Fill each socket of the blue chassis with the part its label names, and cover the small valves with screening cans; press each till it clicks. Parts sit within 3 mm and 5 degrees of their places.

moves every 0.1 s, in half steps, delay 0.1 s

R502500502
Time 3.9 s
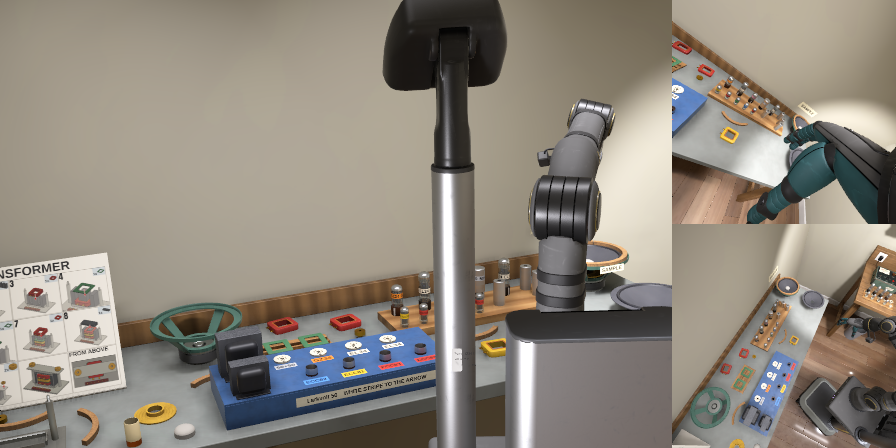C517 R601609606500600500506500600081t513490603i518589604m503590605e573580510

B502498502
B509494506
R502500502 B518489512
B527483519
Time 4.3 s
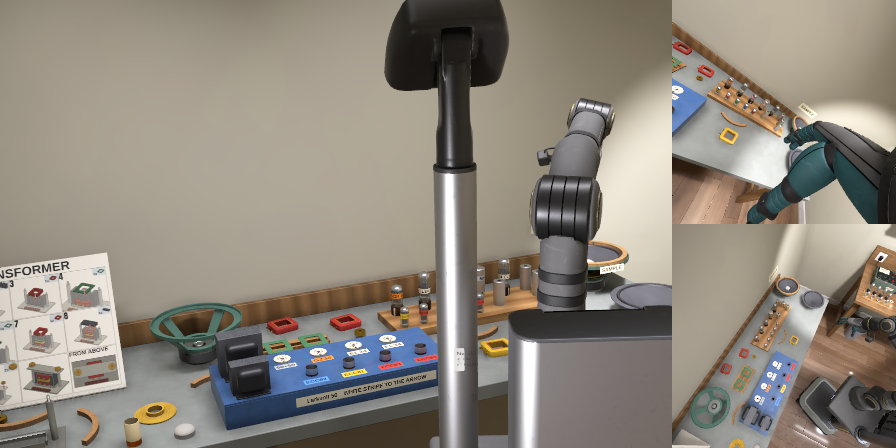C517 R601608608500600500505500600081t513490603i518589604m503590605e574580511

B536478525
B543473530
B549470534
B554467538
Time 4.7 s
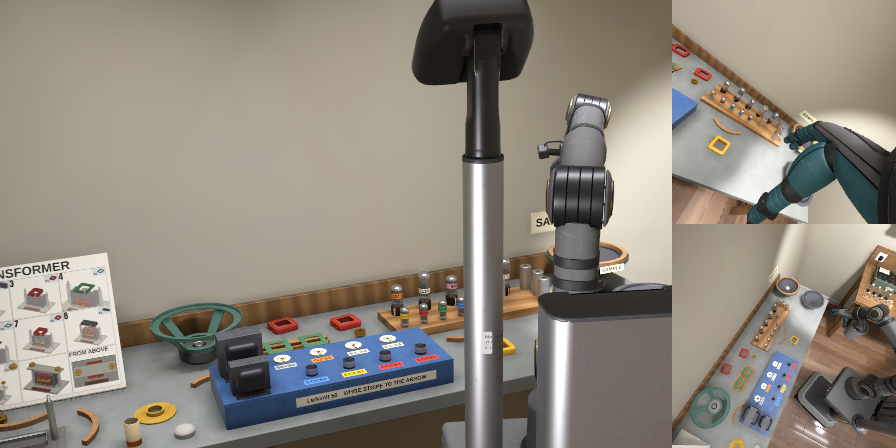C517 R603609629500600500496500600081t513490603i518589604m503590605e585580530

B557465540
B559464541
B560464541
B559465541
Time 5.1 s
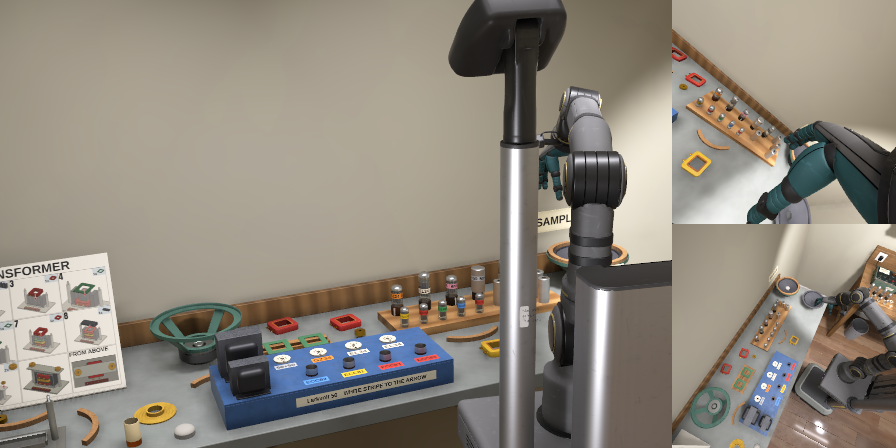C517 R604609652500600500486500599081t513490603i518589604m503590605e595580549

B556466539
B551468536
B545472532
B539476527
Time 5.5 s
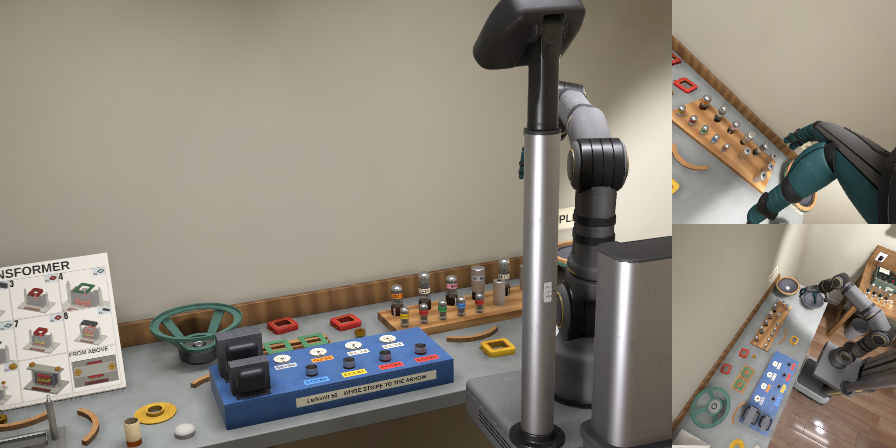C517 R601609680500600500474500596081t513490603i518589604m503590605e605580579

B532480522
B523485516
B513491510
hold
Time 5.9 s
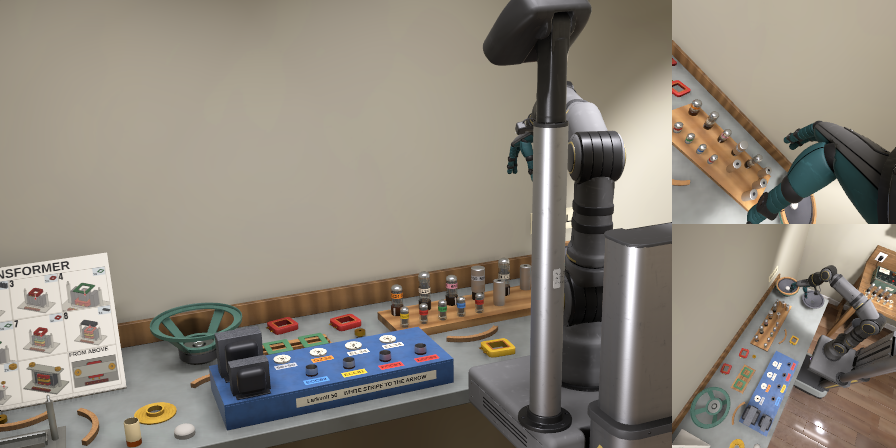C517 R599609691500600500469500595081t513490603i518589604m503590605e608580591

hold
hold
R500500502
hold
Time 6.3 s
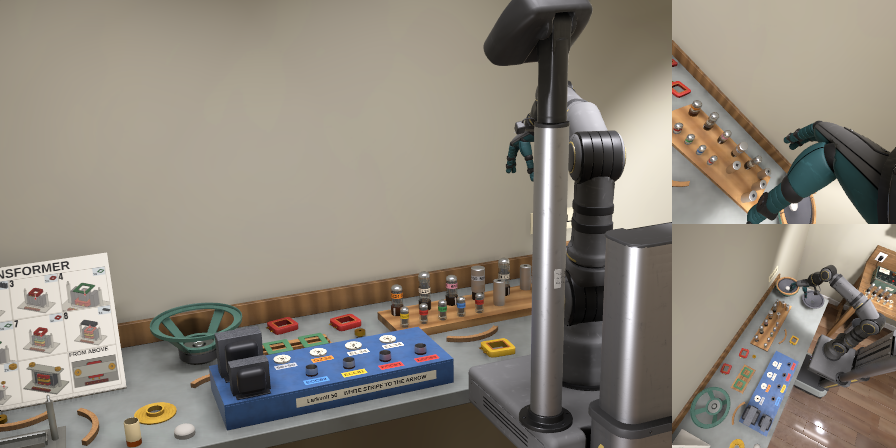C517 R599609691500600500469500595081t513490603i518589604m503590605e608580591

hold
hold
R486516505500496500500t500504501i500497501m500496500
R471534508500494500500t500509501i500491501m500491500
R449558514500488500500t500511501i500489501m500488500
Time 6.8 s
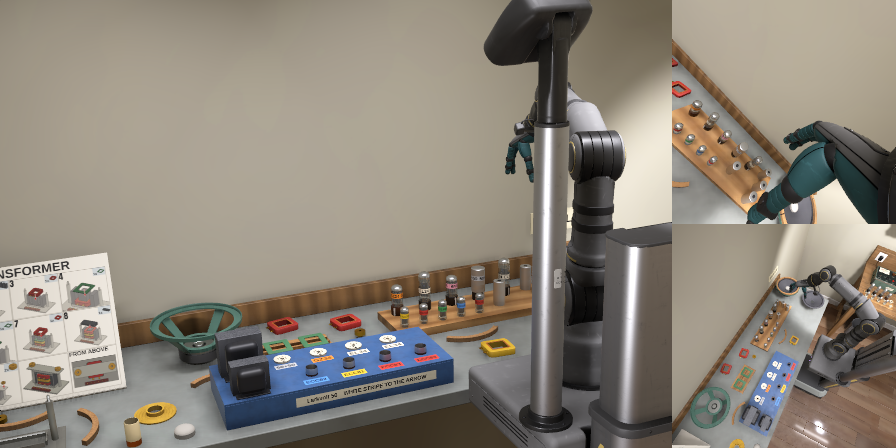C517 R597611691500600500467500594079t513494604i518585605m503586605e608580591

R433574517500482500500t500513500i500488500m500488500
R423586520500478500500t500511500i500490500m500488500
R419590522500474500500t500504500i500499500m500497500
R419594522500474500500t500505500i500497500m500497500
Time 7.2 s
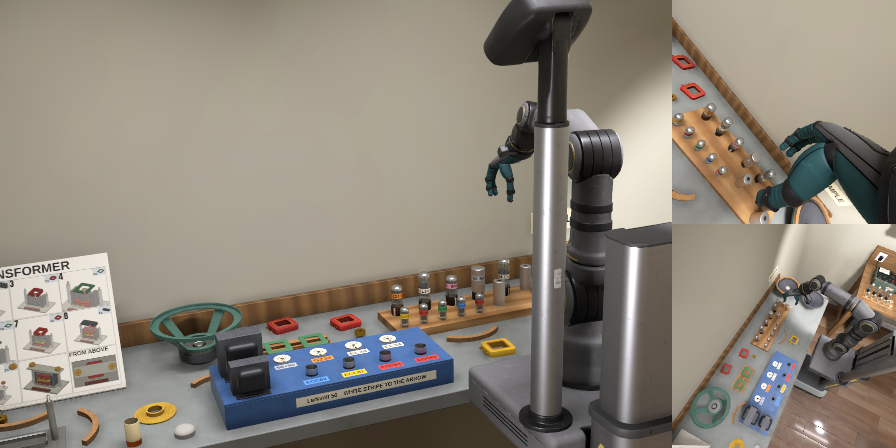C517 R584625694500600500456500590053t513507605i518573606m503572605e607580595

R421594520500472500500t500503500i500499500m500498500
R427600517500472502500t500504500i500496500m500495500
R435604517500472502500i500496500
R447610514500474502500t500500499i500501500m500499500
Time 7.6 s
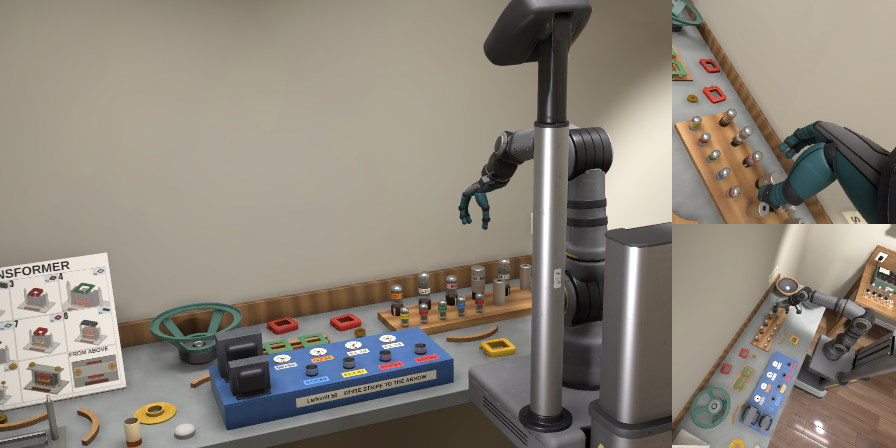C517 R570643697500600500441500581047t513510605i518570606m503569605e605580603

R457614513500474500500t500505500i500498500m500499500
R469618508500474500500t500501500
R476618506500476500500t500503500m500498500
R486608505502482500500t500499500m500499500
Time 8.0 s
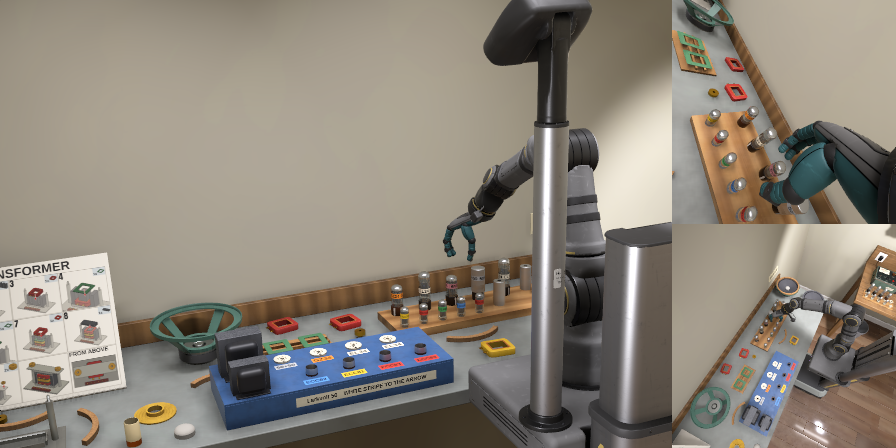C517 R564664699500600499429501570043t513512604i518568606m504568605e602583615

R494590502502488500500
R498564502
R500542500t500499500
R500526500
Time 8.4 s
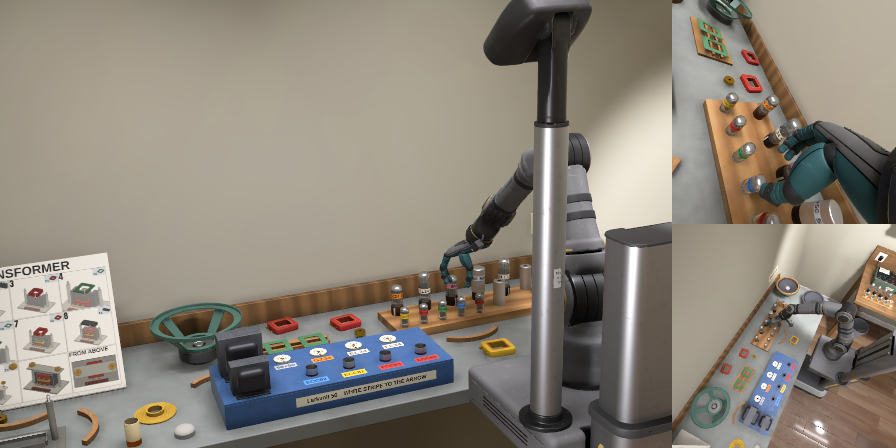C517 R563677699500600500425500566043t513512604i518568606m504567605e602586622

R502514500
hold
hold
R500500502
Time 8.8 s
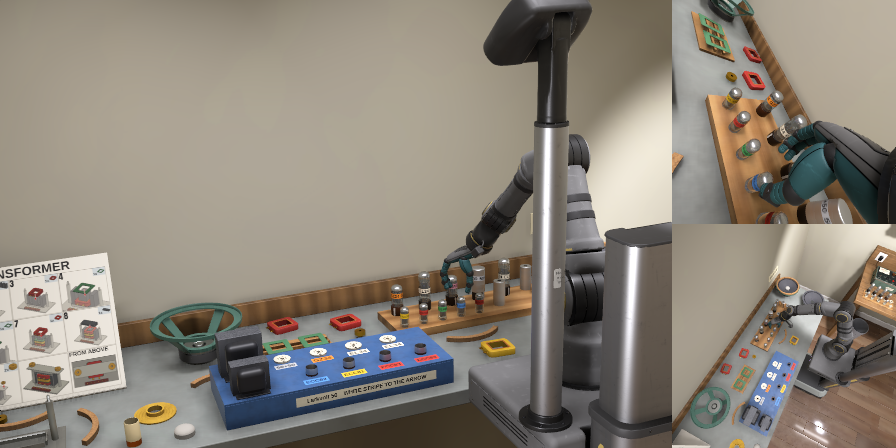C517 R563679699500600500425500567044t513511604i518568606m504567605e602587623

hold
hold
R506522502t500503500i500497500m500497500
R512546503498500502500t500505500i500495500m500495500
R512560503i500495500m500495500
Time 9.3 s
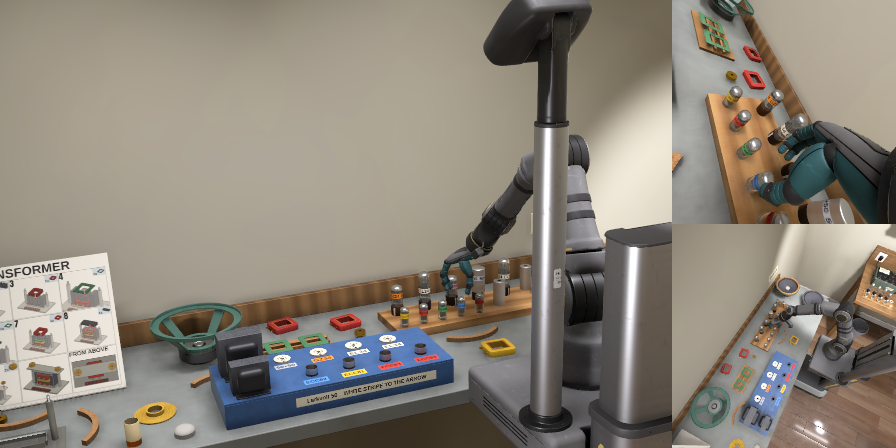C517 R564682700500600500425500566039t513513604i518566606m504565605e603588625

R508554503t500504500i500494500m500495500
R502534500t500504500i500494500m500495500
R502516500t500504500i500494500m500495500
Rt500504500i500494500m500495500
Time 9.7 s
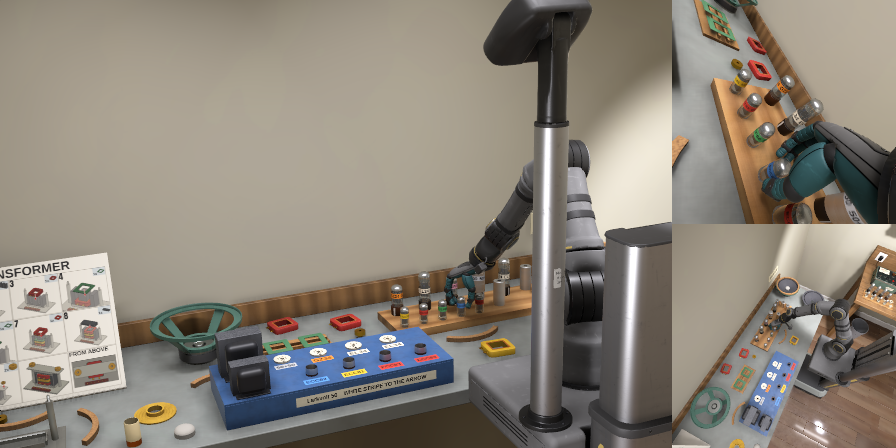C517 R564690700500600500425500566028t513518604i518559606m504559605e605590630

Rt500504500i500493500m500495500
Rt500504500i500493500m500495500
Rt500504500i500493500m500495500
Rt500504500i500493500m500495500
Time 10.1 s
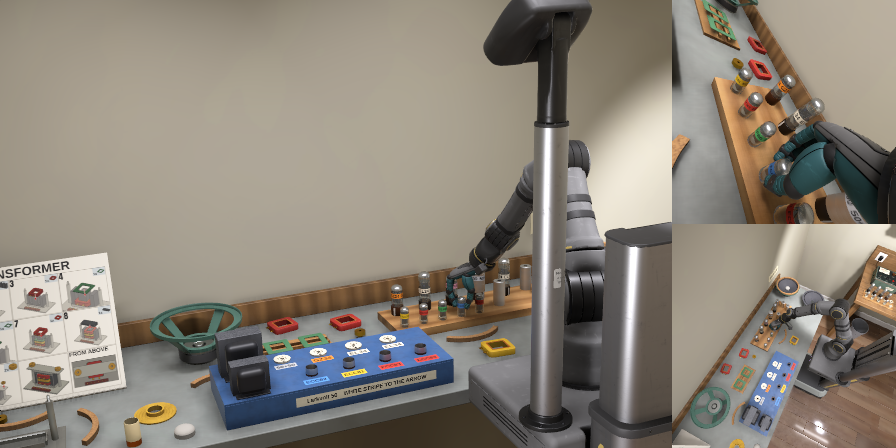C517 R564690700499600500425500566017t513522605i518551606m504553606e605590630

R500496502t499500500i500498499m500494500
R500478500t500503499i500496498m500499499
R498454498t500509498i500494498m500499499
R485428489500498500500i500495499
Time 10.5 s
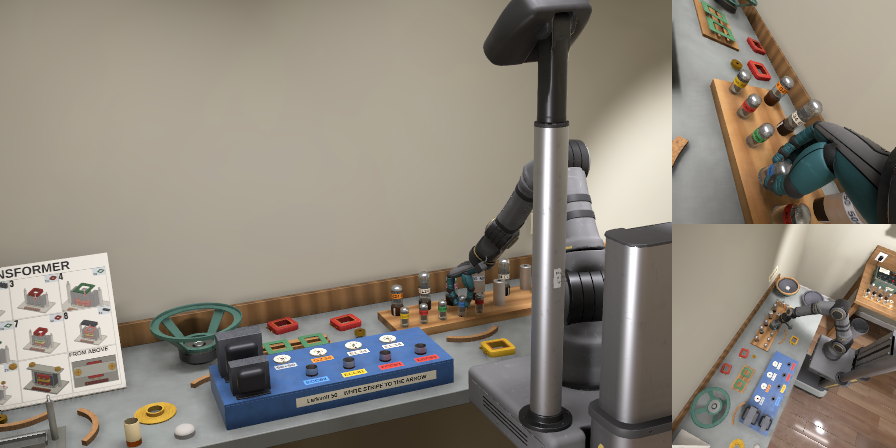C517 R564686700499600500425500566015t513522605i518549605m504551605e604589628

R470414478500496500500m500498499
R445420458500494500500i499494498m500497499
R426436441500494500500t501508498
R411460428500492500500
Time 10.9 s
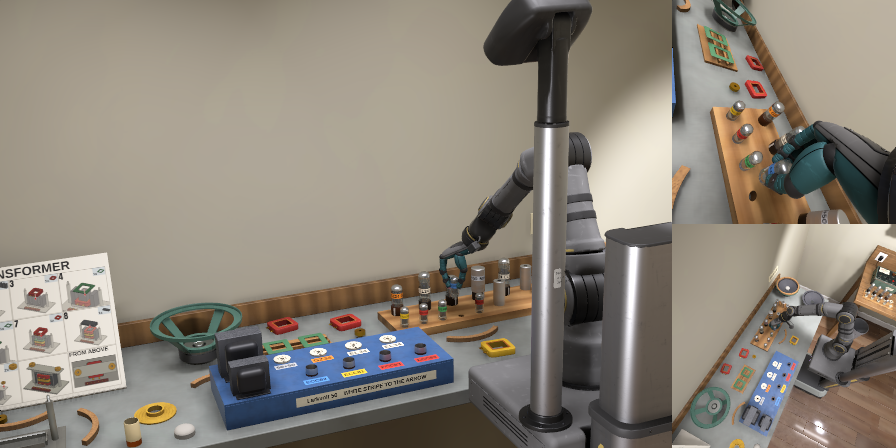C517 R556673693500600500423500564014t512523605i518549606m503551606e601584617

R402476425500492500500t502509498
R400490423500492500500
R398494423498492500500
R398496421498492500500
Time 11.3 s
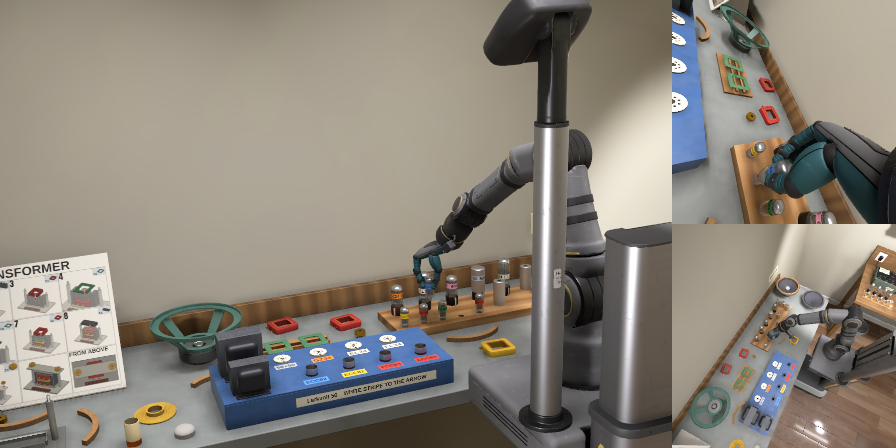C517 R541670681500600500421500561014t513523605i518549606m503551606e599582612

R398494421500492500500
R398494421500490502500
R398494423500490502500
R400496421498492502500
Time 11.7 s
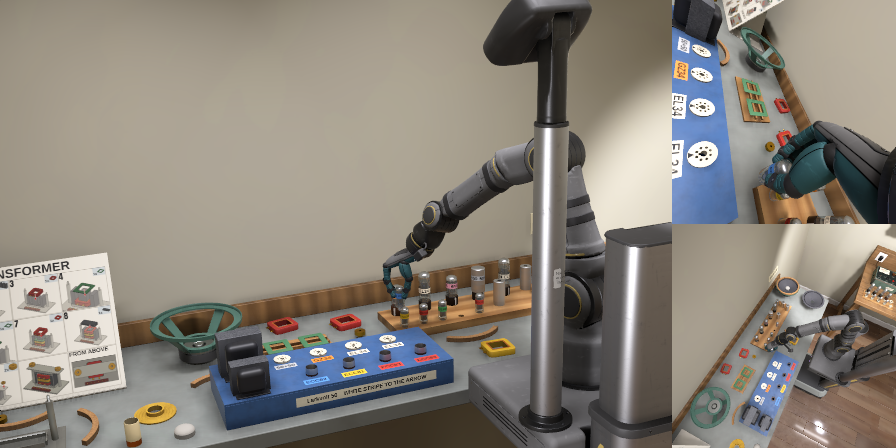C517 R520669666500600500417500556014t513523605i518549606m503551606e594582608

R402496419498492500500
R406496417500492500500
R409496412500492500500
R413496408500492502500
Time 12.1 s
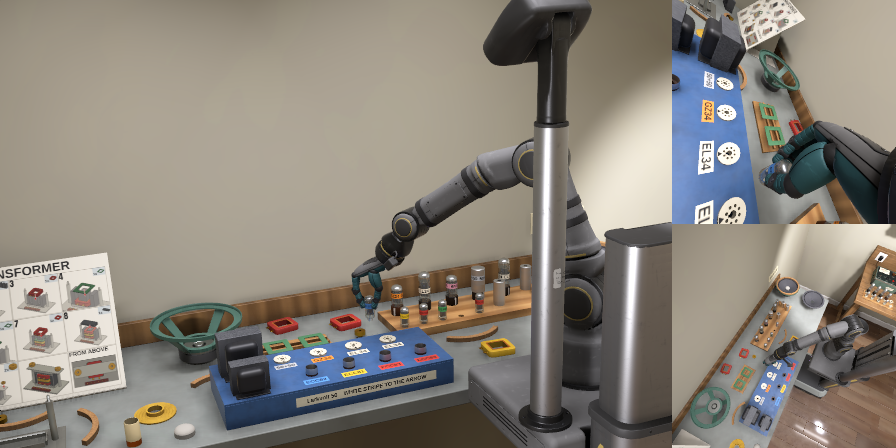C517 R503668651500600500414500552014t513523605i518549606m503551606e587584606

R417496404500492502500
R421494401500492502500
R426496397500492500500
R430496395498494500500
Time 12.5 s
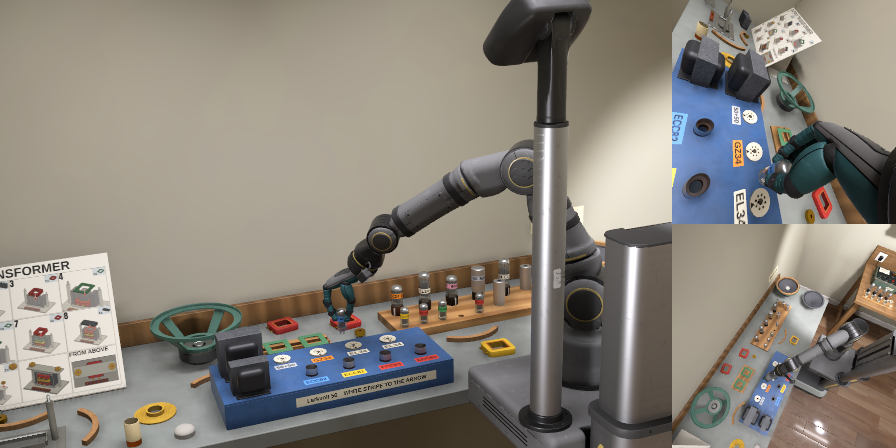C517 R490668635500600500412500548014t513523605i518549606m503551606e582585603

R436500394498494502500
R445508410
R459520429500496502500
R477524460
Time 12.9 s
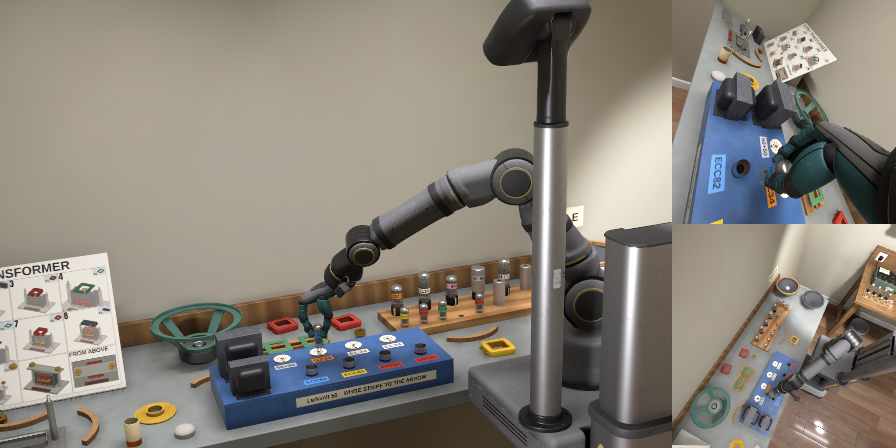C517 R478669616500600500411500545014t513523605i518549606m503551606e573589596

R491526483
R500520496
R502514502
hold
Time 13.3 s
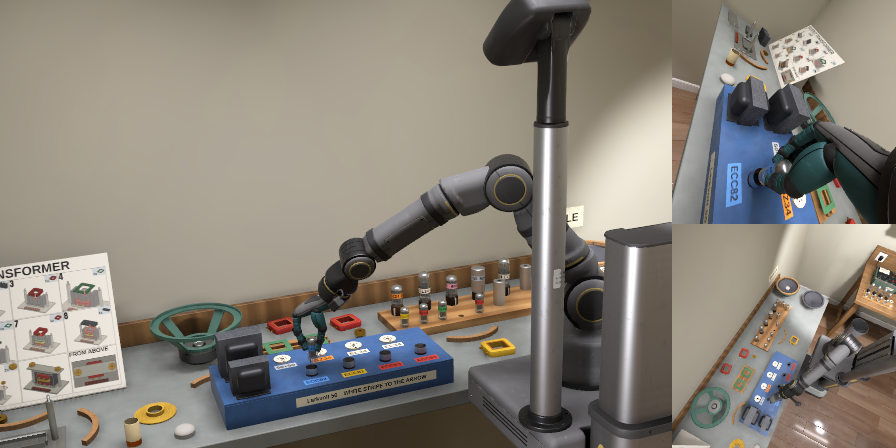C517 R477673613499600500410499544014t513523605i518549606m503551606e571590595

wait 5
R502498502
hold
hold
R498502502502500502500
R496508502502500504500
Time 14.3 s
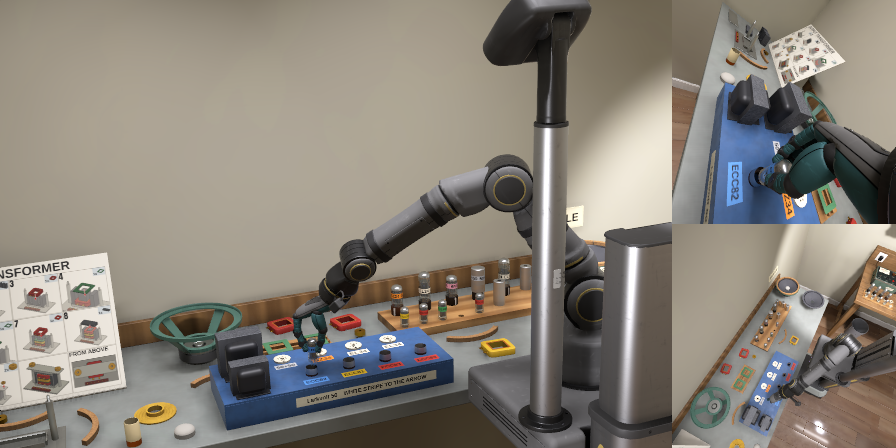C517 R477674614499600500410499544014t513523605i518549606m503551605e571590595

R496512502
R498512504
R500510504
R500512502
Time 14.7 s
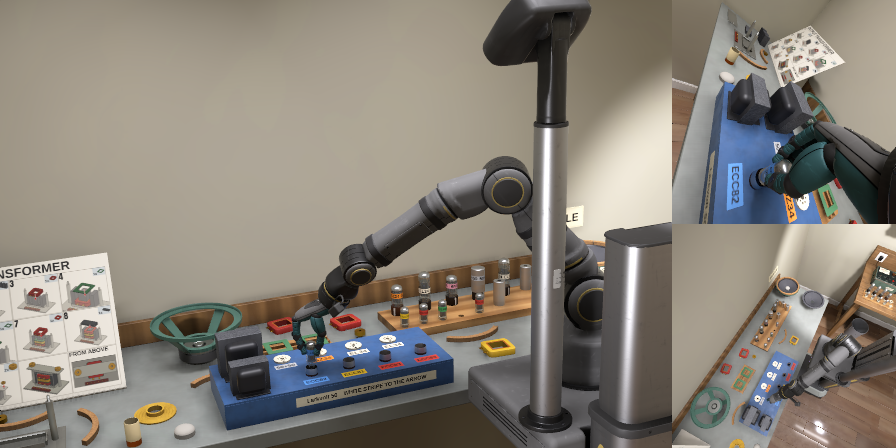C517 R476676614498600501410498544014t513523605i518549606m503551606e570591594

R502514502
R502514500
R502510502t500510498
hold
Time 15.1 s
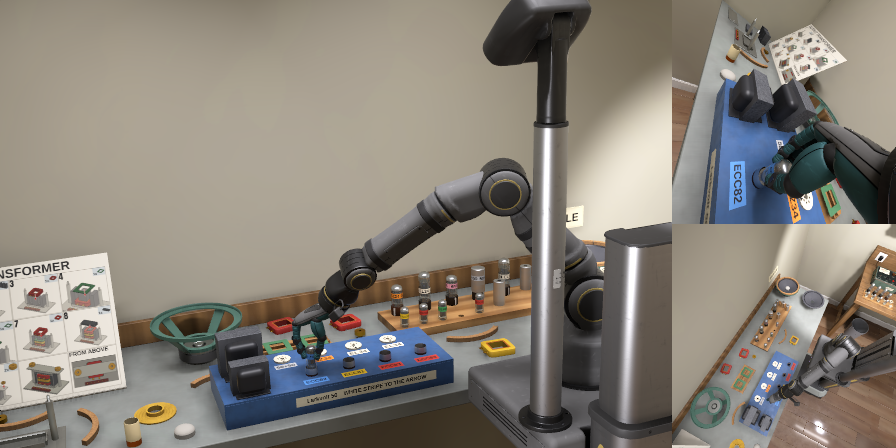C517 R476678614498600501410497544014t513523605i518549606m503551605e569592594

hold
hold
R502502502t501507498i500495498
Rt500502500i500498500m500499500
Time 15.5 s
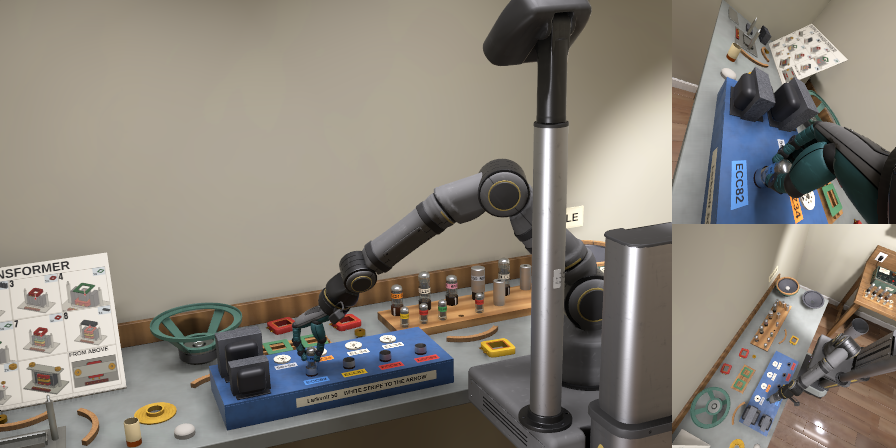C517 R476679614498600501410497544014t513523605i518549606m503551606e569592594

R502504502t500499500i500501500m500501500
Rt500499500i500501500
Rt500498500i500502500m500502500
R500494502t500498500i500503500m500503500
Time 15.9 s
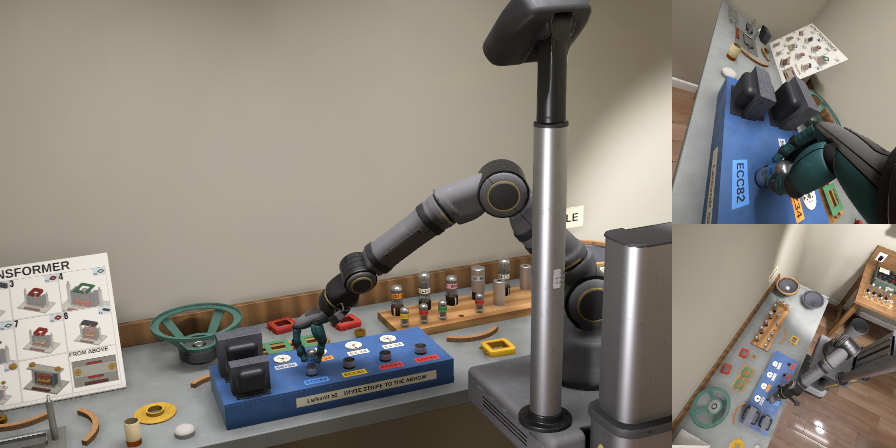C517 R476679614498600501410498544017t512521605i518550606m503552606e568592593

R500476502500500498500t500495500i500507500m500506500
R500456502500500496500i500510499m500508499
R494450504498500496500t500498499
R489458511498500496500m500503500
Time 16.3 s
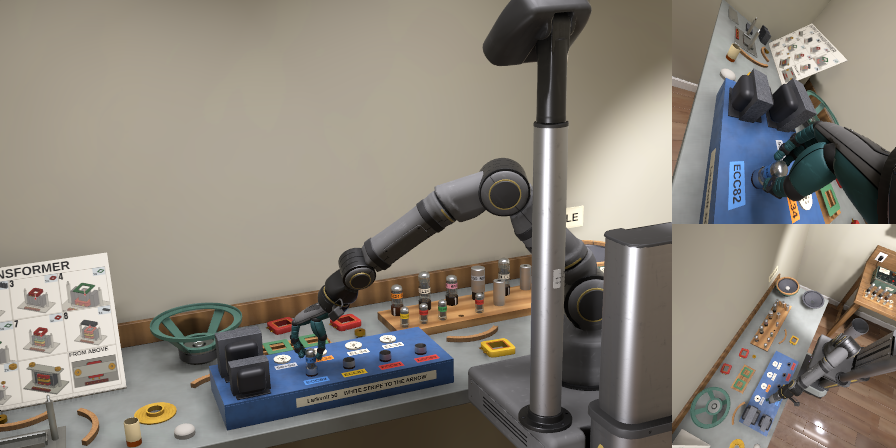C517 R476675614499600501410499544029t512517605i518558606m503559605e570591595

R481476517
R479492520
R485506515
R492516507
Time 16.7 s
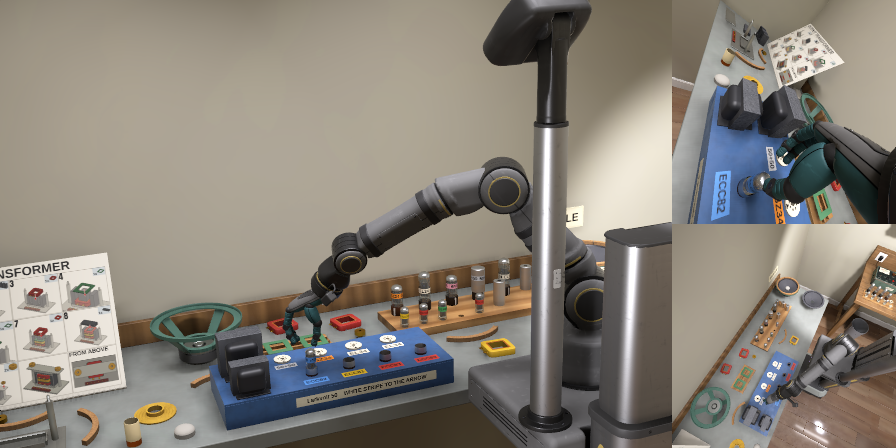C517 R473671617501600500410501544031t512518604i518561605m503561606e568593597

R498524502i500499500
R502530502
R504534502t500501501
R502542502
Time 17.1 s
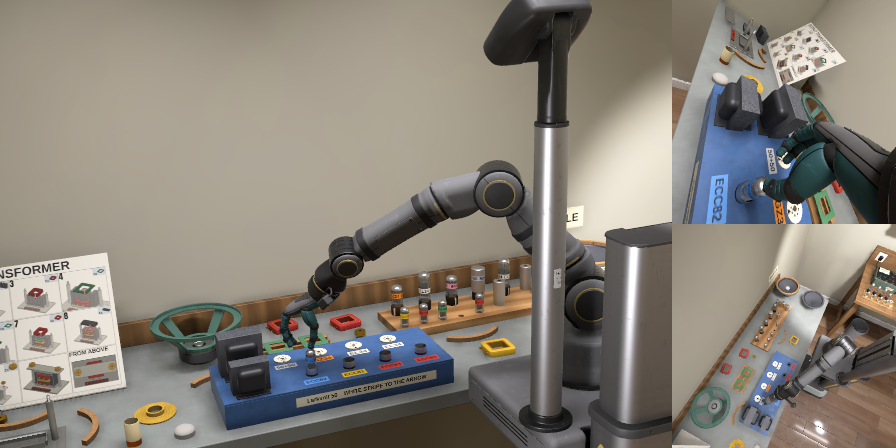C517 R472673617500600500410500544031t513517604i518560605m503561606e567593597

R502542504t501501501
hold
hold
Rt503500502
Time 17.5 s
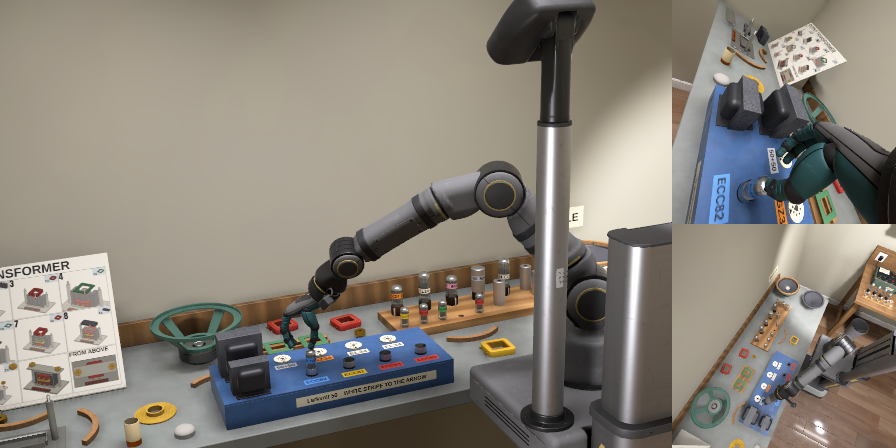C517 R472673617500600499410501544029t511519603i518560605m503561606e566594598

hold
R500538504t503495502i500504500m500504500
R500520504t503491502i500507500m500507500
R502500504t503489502
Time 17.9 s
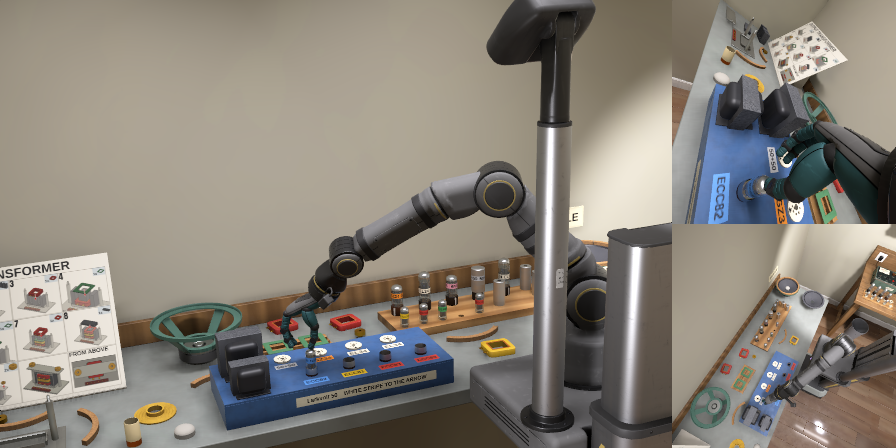C517 R472673617501600499410502544033t512518604i518564605m503564606e566594598

R511482513t503488501
R524468524t502488501
R546466555t500497499
R564482580t498502499
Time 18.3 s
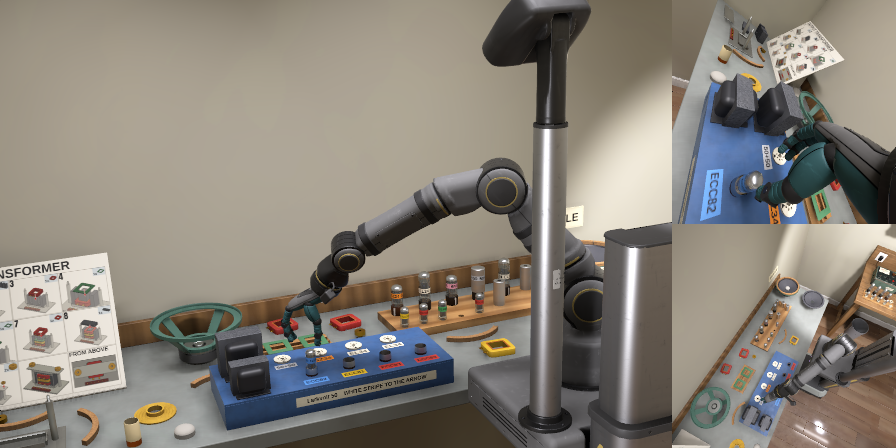C517 R475670621501600500410501544048t515507605i518567605m503568606e571591599

R577498597t498504499
R581504600500498500500
R584506602
R584506602
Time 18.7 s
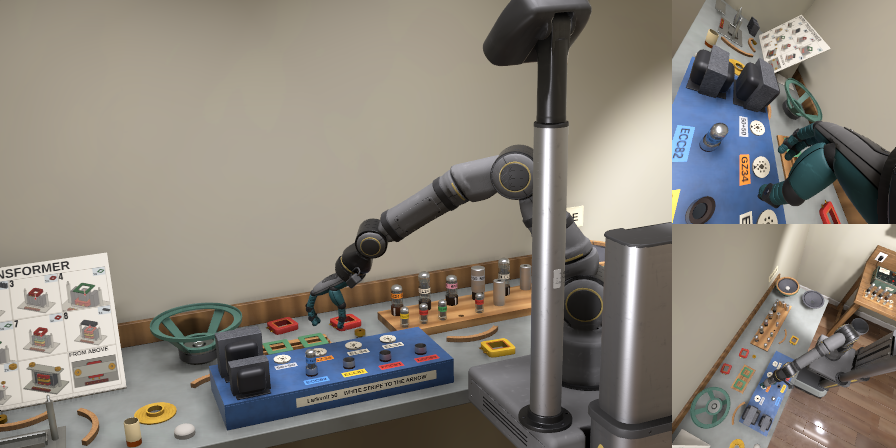C517 R489670638500600500410500543045t513510604i518567605m503568606e579587606

R584508602500498500500
R584508602
R584508602
R586508604500498500500
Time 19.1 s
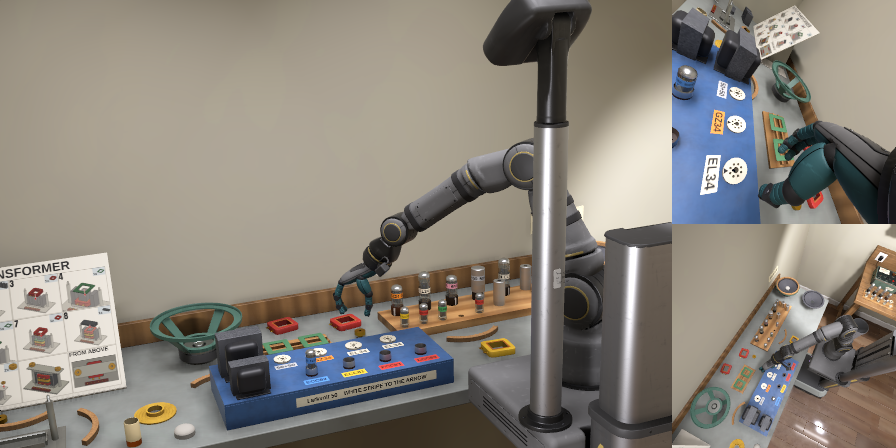C517 R503671656500600500410500543044t513510604i518567605m503568606e587586613

R586508604
R586508604500498500500
R584510602
R581514600
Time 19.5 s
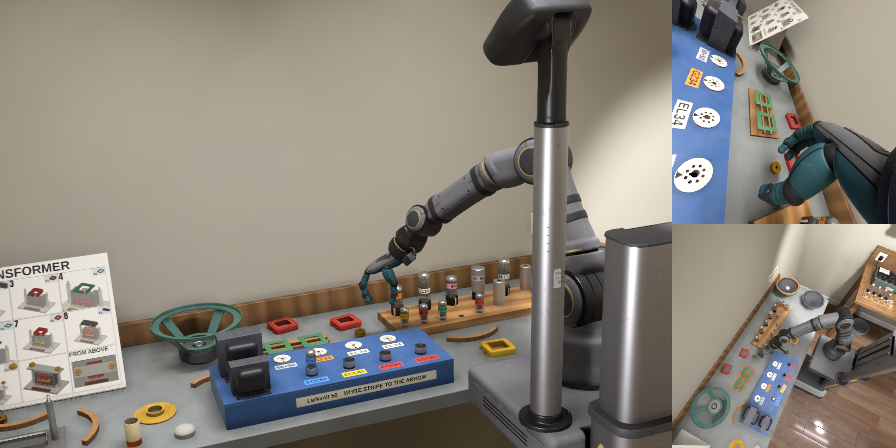C517 R518673674500600500409500542044t513510604i518567605m503568606e595587621

R570522587500498500500e523518542
R557528570e517520539
R535530542e508516529
R517528519e506512522
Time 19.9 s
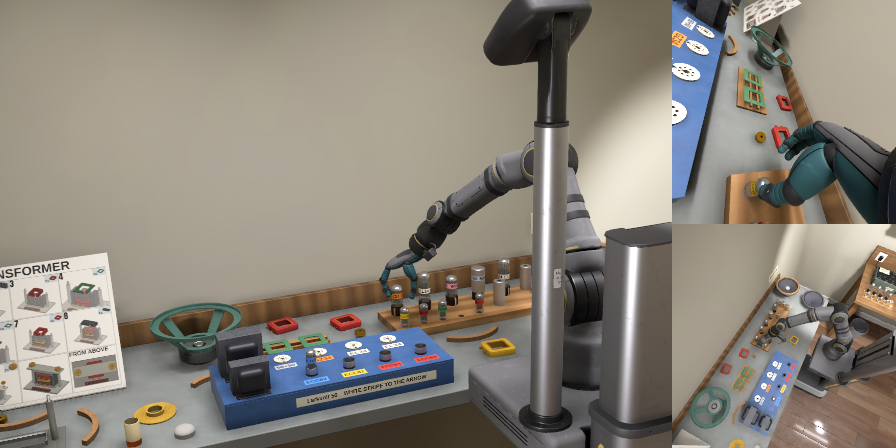C517 R528677686500600500409500541044t513510604i518567605m503568606e598590627

R504522506e501508512
R500514500e499506508
R500508500e500502504
hold
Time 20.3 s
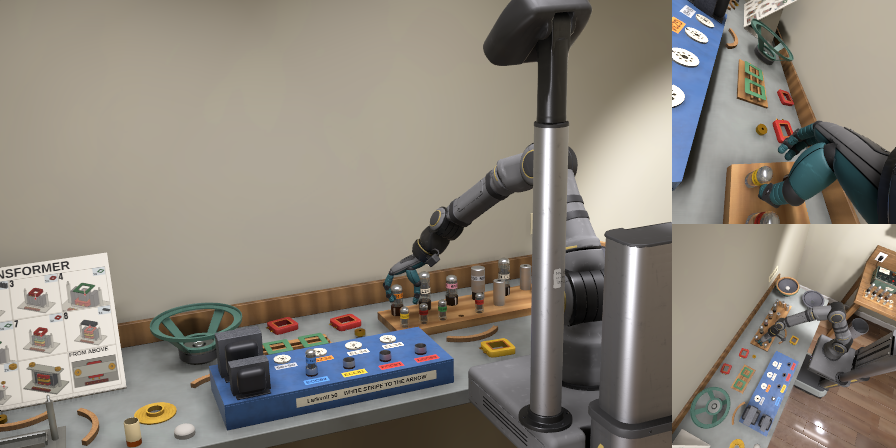C517 R529680688500600500409500541044t513510604i518567605m503568606e598592631

hold
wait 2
R502520500t500503500i500497500m500497500
R504538500t500505500i500495500m500494500
R504550500
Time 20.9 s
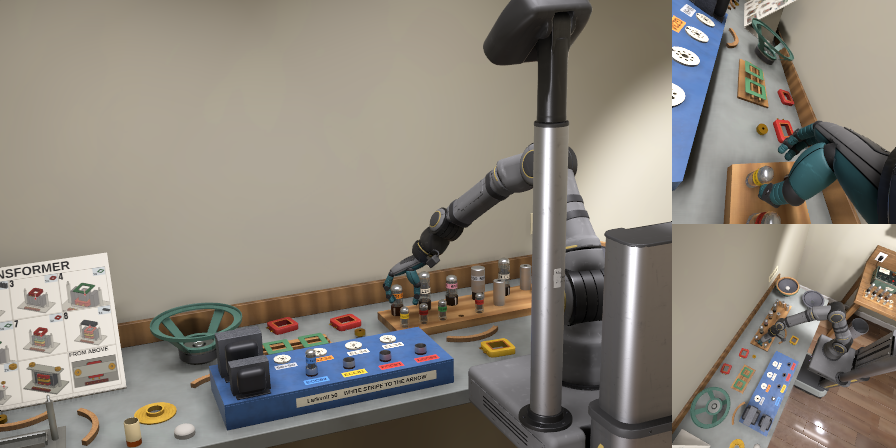C517 R529681688500600500409500541044t513511604i518567605m503567606e598592631

R502544500t500504500i500495500m500494500
R500528500502500500500t500504500i500496500m500494500
Rt500504500i500496500m500494500
R502504500t500504500i500496500m500494500
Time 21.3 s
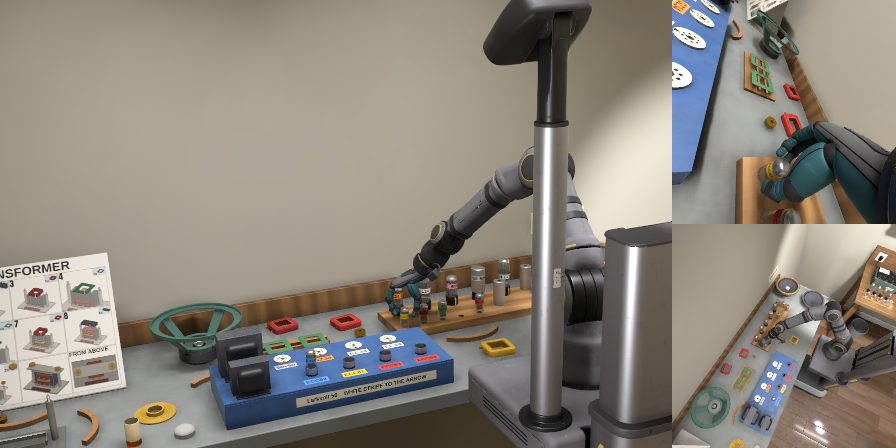C517 R529689688500600500409500541030t513517604i518560605m503559606e598595635

Rt500504500i500496500m500494500
Rt499504500i500496500m500494500
Rt499504500i500496500m500494499
Rt500505500i500496500m500494499
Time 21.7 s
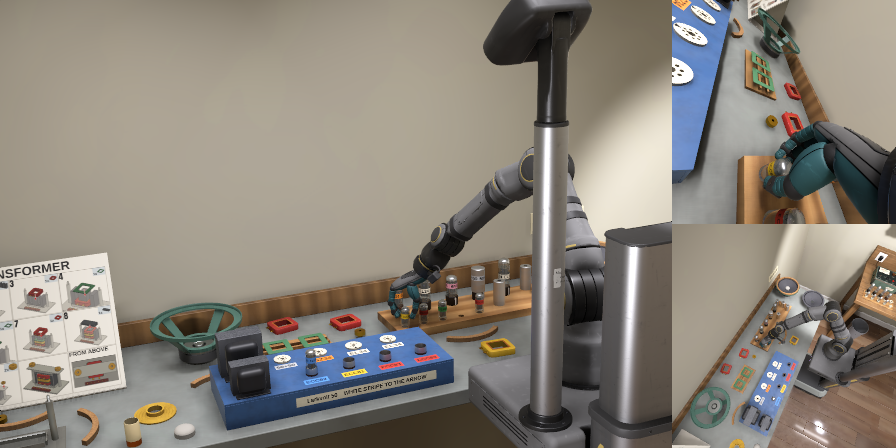C517 R529690687500600501409500541020t513521605i518555605m503552606e598595635

R500496500t500500499i500496500m500499500
R500478500i500495500
R498458498i500495500
R483438487500502500500t500501500i500498500m500498499
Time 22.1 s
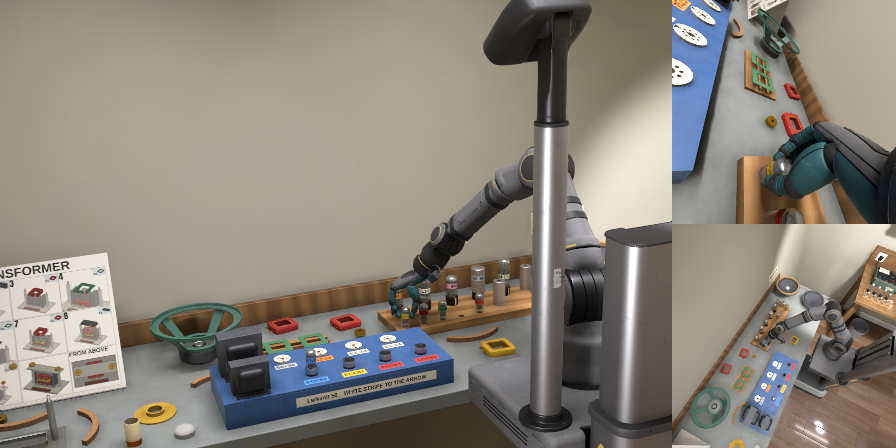C517 R529689687500600501409500541017t513521604i518551605m503550606e598595635

R466432472500504500500t500506500i500499499m500497499
R440444448500506500500
R425462431500508500500i499498499
R422474413500510500500t500506499m501497499
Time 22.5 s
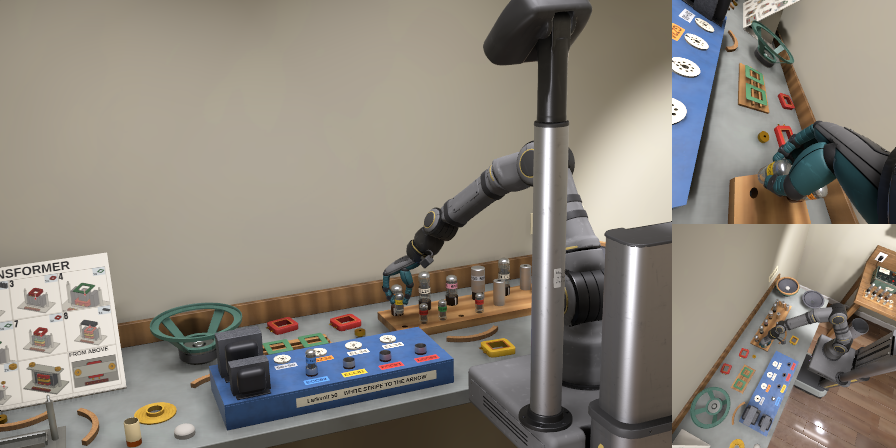C517 R522677682500600501410500543016t513522605i518550605m503550606e593589625

R427478403500510500500i499496499
R438480396500510500500i500496499
R446480392500510500500
R454480387498512500500t500506498i500497499
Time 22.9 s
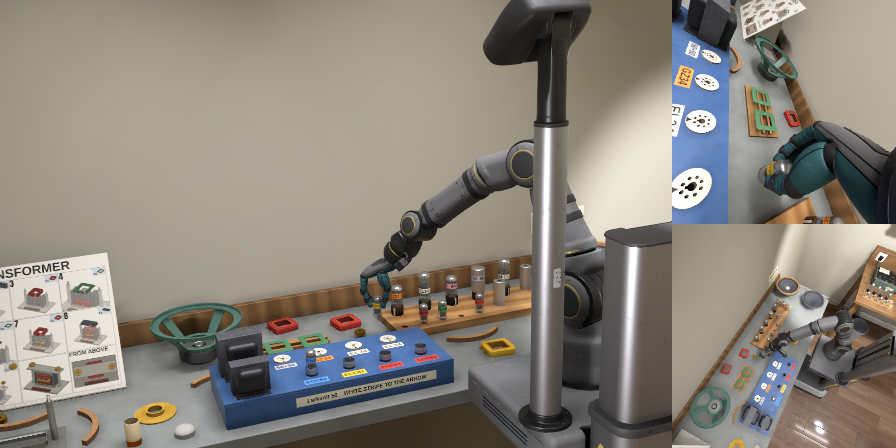C517 R510674664501600501413500549015t513522605i518550605m504550606e587585612

R458480385498512500500
R461480382498512500500
R463482382500510500500
R467484380500510500500
